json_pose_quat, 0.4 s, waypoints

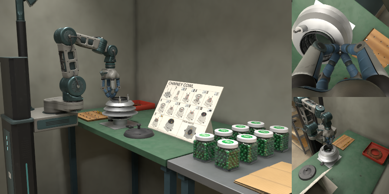R 344 -153 179, 0 0 -100, 29 96 0, 11, tips 0 -15 158, 15 0 158, 0 14 157, -15 0 158. Base. Camera -610 -1707 437, 61 78 -15, 78 -62 -1
{"arm": {"position": [0.344, -0.153, 0.179], "rotation": [0.001, -0.145, -0.989, -0.001], "gripper": 0.011, "thumb": [0.000, -0.015, 0.158], "index": [0.015, 0.000, 0.158], "middle": [0.000, 0.014, 0.157], "ring": [-0.015, 0.000, 0.158]}, "base": [0.000, 0.000, 0.000]}

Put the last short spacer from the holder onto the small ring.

{"arm": {"position": [0.344, -0.153, 0.180], "rotation": [-0.001, -0.148, -0.989, -0.002], "gripper": 0.019, "thumb": [0.000, -0.019, 0.157], "index": [0.020, 0.000, 0.158], "middle": [0.000, 0.019, 0.157], "ring": [-0.019, 0.000, 0.158]}}
